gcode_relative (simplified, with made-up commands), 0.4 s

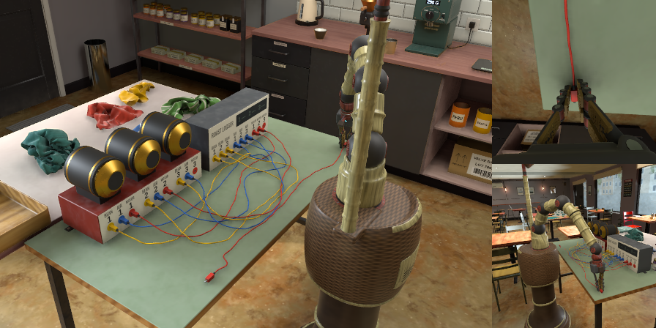R 385 -596 23, 3 -17 -99, 98 19 -1, 13. Base. Camera -507 1333 1135, 53 -68 -51, -78 -62 1

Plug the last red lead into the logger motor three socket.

G91 G1 X20.9 Y2.8 Z56.5 A-0.1 B-0.1 C7.9 S0.5
